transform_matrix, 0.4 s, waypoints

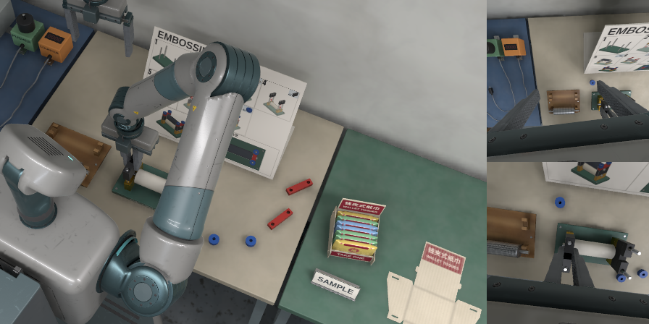R 389 28 102, 1 0 -100, 11 -99 0, 17. L 548 211 293, 0 0 -100, 22 -98 0, 128. Base. Camera -295 -490 1617, 48 16 -86, 47 -88 10
right matrix: 0.994 0.109 0.006 0.389 0.109 -0.994 0.004 0.028 0.006 -0.004 -1.000 0.102; gripper: 0.017
left matrix: 0.976 0.216 0.004 0.548 0.216 -0.976 -0.002 0.211 0.003 0.003 -1.000 0.293; gripper: 0.128
base: 0.000 0.000 0.000

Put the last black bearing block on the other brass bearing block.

right matrix: 0.994 0.107 0.005 0.389 0.107 -0.994 0.003 0.028 0.005 -0.003 -1.000 0.077; gripper: 0.000
left matrix: 0.976 0.216 0.003 0.549 0.216 -0.976 -0.003 0.211 0.002 0.003 -1.000 0.293
